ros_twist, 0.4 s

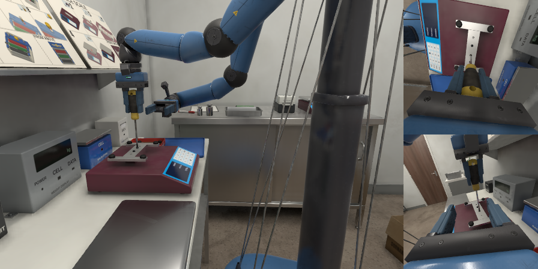R 472 -252 211, 41 91 -6, 91 -41 1, 70. L 547 -136 238, 0 -1 -100, 96 -29 0, 31. Base. Camera 463 740 363, -16 -96 -25, -99 17 -1

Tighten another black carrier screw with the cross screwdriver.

right_twist: {linear: {x: 0.000, y: 0.000, z: 0.000}, angular: {x: 0.00, y: 0.00, z: 0.00}}
right_gripper: {position: 0.070}
left_twist: {linear: {x: 0.003, y: -0.001, z: 0.013}, angular: {x: 0.00, y: 0.01, z: 1.38}}
left_gripper: {position: 0.000}
cmd_vel: {linear: {x: 0.000, y: 0.000}, angular: {z: 0.000}}
